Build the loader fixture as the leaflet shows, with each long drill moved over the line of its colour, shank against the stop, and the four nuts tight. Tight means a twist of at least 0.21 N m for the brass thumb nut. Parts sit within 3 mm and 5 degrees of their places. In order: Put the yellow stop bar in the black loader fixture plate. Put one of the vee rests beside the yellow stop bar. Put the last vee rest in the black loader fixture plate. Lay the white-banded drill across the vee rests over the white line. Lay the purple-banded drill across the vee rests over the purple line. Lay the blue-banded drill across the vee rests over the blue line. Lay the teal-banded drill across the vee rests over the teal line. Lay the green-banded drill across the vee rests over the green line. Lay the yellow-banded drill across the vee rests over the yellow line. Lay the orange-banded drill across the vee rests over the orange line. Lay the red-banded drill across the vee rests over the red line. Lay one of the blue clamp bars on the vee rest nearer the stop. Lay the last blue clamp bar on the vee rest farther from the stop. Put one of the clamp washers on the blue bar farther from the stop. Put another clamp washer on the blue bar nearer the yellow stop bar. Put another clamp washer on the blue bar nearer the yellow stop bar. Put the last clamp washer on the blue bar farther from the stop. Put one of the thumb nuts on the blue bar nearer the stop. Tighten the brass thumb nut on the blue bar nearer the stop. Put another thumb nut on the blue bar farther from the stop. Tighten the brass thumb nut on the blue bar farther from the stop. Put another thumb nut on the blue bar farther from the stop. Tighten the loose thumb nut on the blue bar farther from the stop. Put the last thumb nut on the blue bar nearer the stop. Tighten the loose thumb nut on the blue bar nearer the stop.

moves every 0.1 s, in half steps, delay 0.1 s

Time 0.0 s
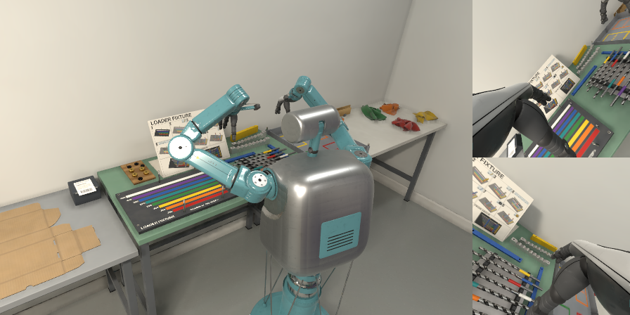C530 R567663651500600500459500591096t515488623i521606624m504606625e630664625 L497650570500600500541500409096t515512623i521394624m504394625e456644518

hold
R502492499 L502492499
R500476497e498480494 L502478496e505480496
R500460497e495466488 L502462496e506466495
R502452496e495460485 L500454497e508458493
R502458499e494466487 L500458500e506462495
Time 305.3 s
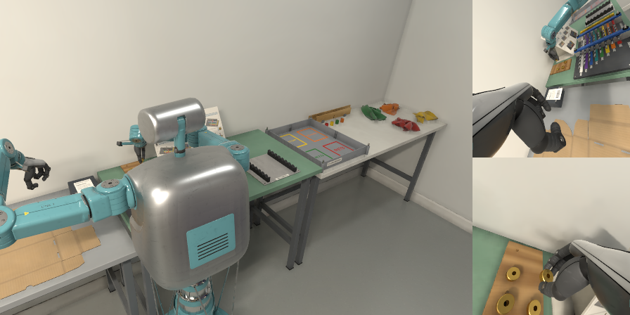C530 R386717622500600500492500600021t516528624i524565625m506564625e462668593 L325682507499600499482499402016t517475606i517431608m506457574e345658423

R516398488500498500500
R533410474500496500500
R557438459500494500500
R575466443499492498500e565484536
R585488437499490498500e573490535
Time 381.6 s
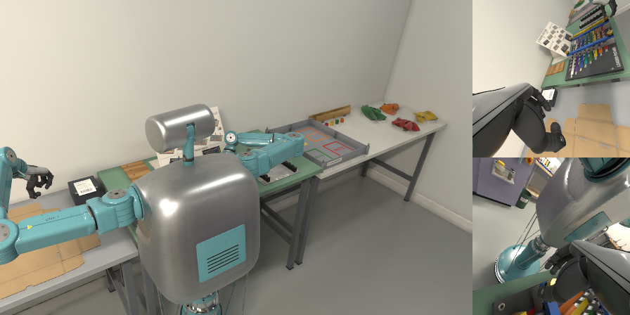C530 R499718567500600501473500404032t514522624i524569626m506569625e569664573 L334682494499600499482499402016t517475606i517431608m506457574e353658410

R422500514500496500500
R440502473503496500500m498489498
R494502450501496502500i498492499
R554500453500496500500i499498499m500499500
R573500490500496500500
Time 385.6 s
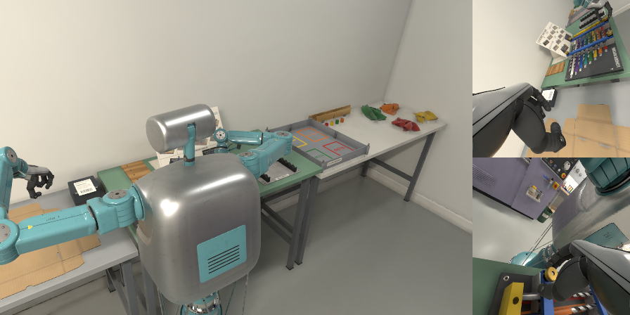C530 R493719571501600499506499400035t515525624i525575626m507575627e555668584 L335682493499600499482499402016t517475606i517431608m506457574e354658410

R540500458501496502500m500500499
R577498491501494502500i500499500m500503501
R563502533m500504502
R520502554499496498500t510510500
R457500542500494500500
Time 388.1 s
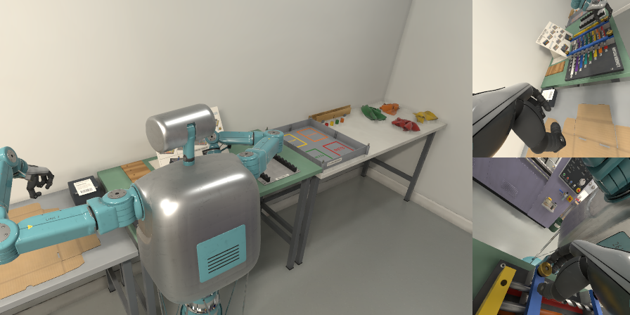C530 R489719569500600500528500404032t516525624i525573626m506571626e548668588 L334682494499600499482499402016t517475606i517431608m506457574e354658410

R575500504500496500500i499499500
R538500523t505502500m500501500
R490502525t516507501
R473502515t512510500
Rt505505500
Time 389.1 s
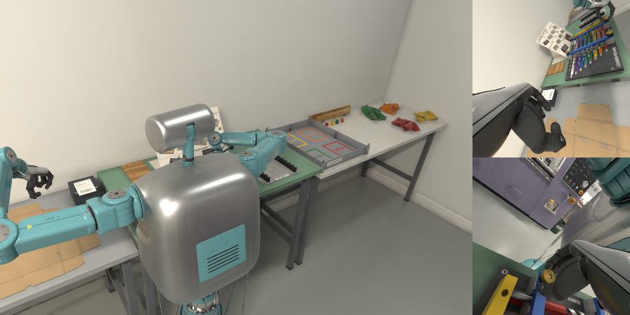C530 R494719569501600500531500405027t516526625i524568626m506568625e551668586 L334682494499600499482499402016t517475606i517431608m506457574e354658410

Rt500502500i500498500m500499500
Rt501517495i498491497m500493497
Rt503533487i497484494m499486494
Rt505543478i496478491m499480490
Rt504535484i497482493m499484493
R499498498500506500500t504533485i498483493m500485493
R499498498500518500500t505536482i498481492m500483492
R499498498501526502500t505540480i497479492m500481491
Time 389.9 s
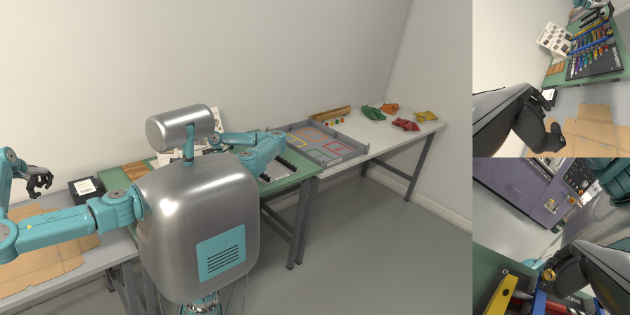C530 R494719569501600500530500405019t515530624i524563625m505564625e552668586 L334682494499600499482499402016t517475606i517431608m506457574e354658410

R499498498501530502500i496480492
R499498498498530501500
R499498498498530501500t508540479
R497498500500530500500
R496498498500532500500
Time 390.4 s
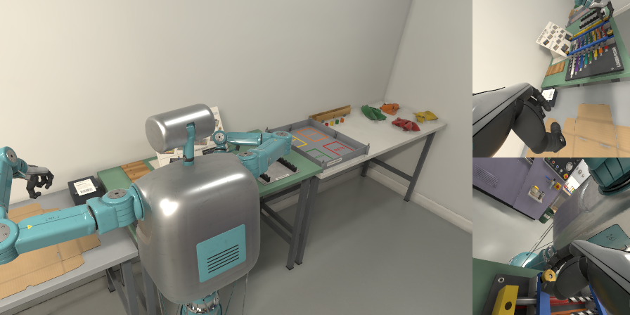C530 R494720569500600500505500400018t511530624i524562625m508565625e558667583 L334682494499600499482499402016t517475606i517431608m506457574e354658410

R496498498500532500500t513540480m497479490
R496498498501532502500
R494498500501530502500
R496498498500530500500
R496498498500532500500t515540479m501481491
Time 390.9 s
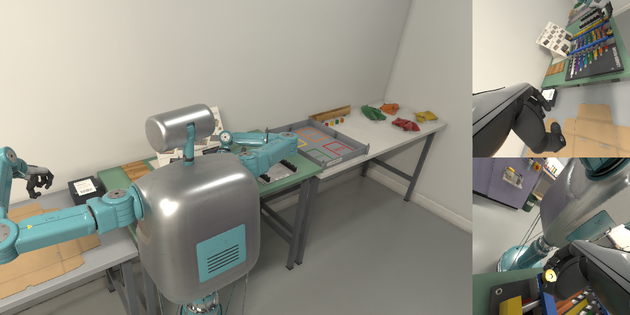C530 R494720569501600500479500402017t509531624i524562625m504564625e563666578 L334682494499600499482499402016t517475606i517431608m506457574e354658410

R494498500501532502500
R494498500501526502500
hold
hold
Rt517540479i496480492
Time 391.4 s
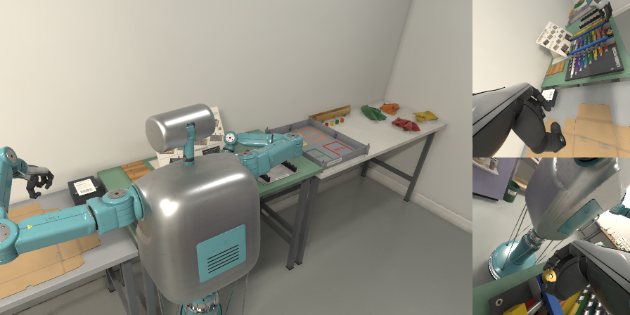C530 R494720569501600500459500409017t509531623i525562625m504564625e568665575 L334682494499600499482499402016t517475606i517431608m506457574e354658410

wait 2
R500500500500500500500
hold
Rt517540479i494479491
hold
R500500500500500500500
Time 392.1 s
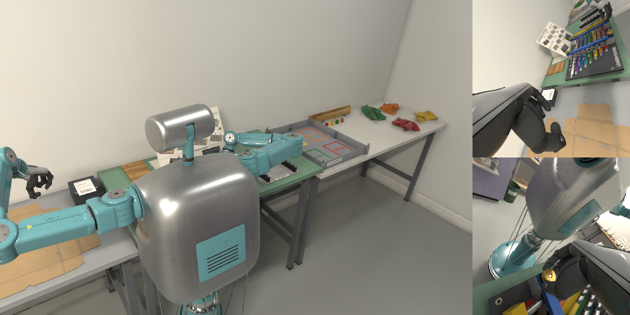C530 R494720569501600500460500408017t510531623i526562625m504564625e568665575 L334682494499600499482499402016t517475606i517431608m506457574e354658410

Rt518540478
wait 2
Rt514529488i496484494m502486494
R499498498501506502500t505509498i499495499m501496499
R496498498t500499500i500501500m499500500
R497498500500506500500t500499500m499501500
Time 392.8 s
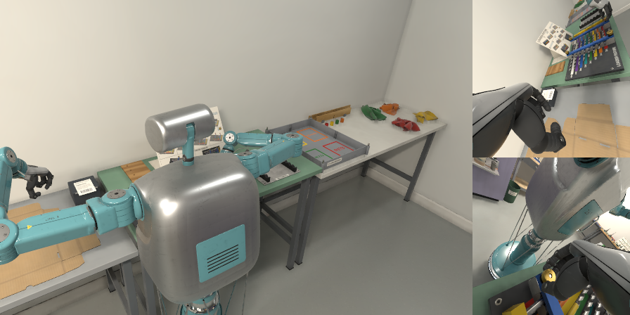C530 R494719569500600500459500409019t510530624i526562625m505565625e568665575 L334682494499600499482499402016t517475606i517431608m506457574e354658410

Rt501499500i499502500m499502500
Rt501499500i500502500m500503500
Rt502494500i499506500m500506500
Rt504491500i499509499m501508500
Rt504493500i499507499m502505500
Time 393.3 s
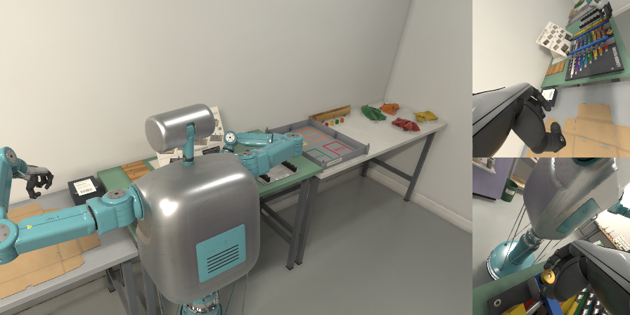C530 R494719569500600500458500409029t511525624i525568626m503570625e568665574 L334682494499600499482499402016t517475606i517431608m506457574e354658410

Rt503497500i499503500m502501500
Rt502500500m502499500
Rt501501500
R500496500m501500500
R501478502
R504456507t500497500i500504500m500504500
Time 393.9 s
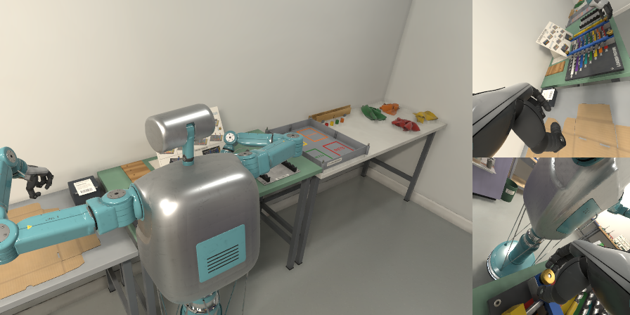C530 R494719569500600500458500409037t515521624i524573625m506572625e568665574 L334682494499600499482499402016t517475606i517431608m506457574e354658410

R509438529
R516428549t500496500
R520424562t500494500i500505500m500505500
R520426562t500497500i500503500m500503500
R517434557t500494500i500506500m500506500
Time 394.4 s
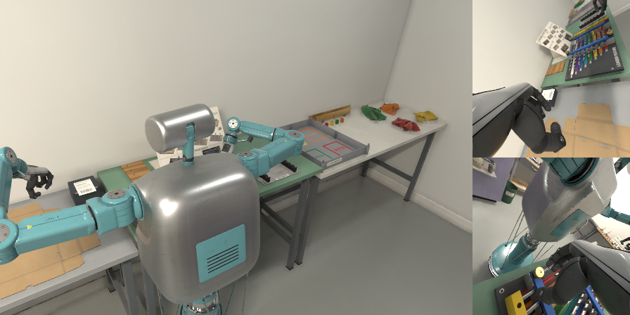C530 R497703578500600500458500409045t515517624i524577625m506577625e568662575 L334682494499600499482499402016t517475606i517431608m506457574e354658410

R515444548t500498500i500502500m500502500
R511456538t500495500i500505500m500505500
R509468526i500503500
R505484515
hold
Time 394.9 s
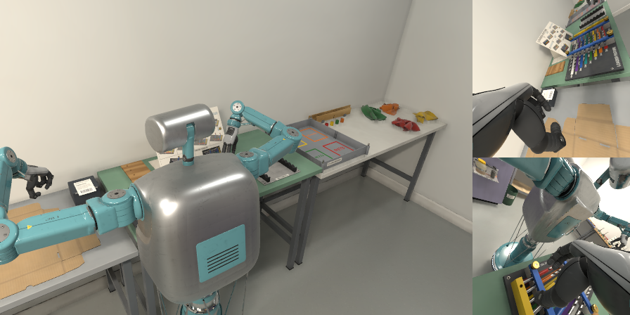C530 R500690589500600500458500409058t515511624i524584625m506583625e564661578 L334682494499600499482499402016t517475606i517431608m506457574e354658410

hold
hold
hold
hold
hold
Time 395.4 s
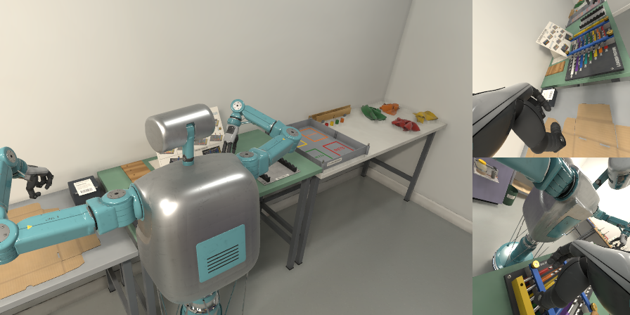C530 R501689590500600500458500409059t514510624i524584625m506584625e564661578 L334682494499600499482499402016t517475606i517431608m506457574e354658410

hold
hold
hold
hold
hold
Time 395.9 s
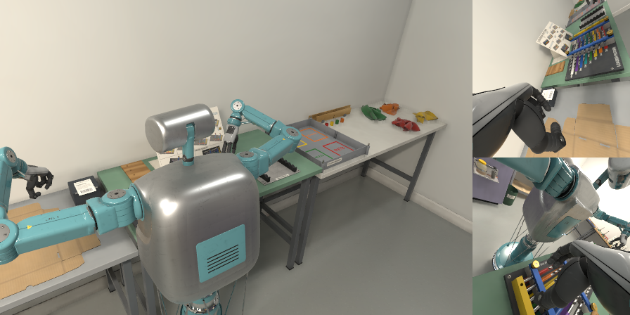C530 R501689590500600500458500409059t514510624i524584625m506584625e564661578 L334682494499600499482499402016t517475606i517431608m506457574e354658410

done
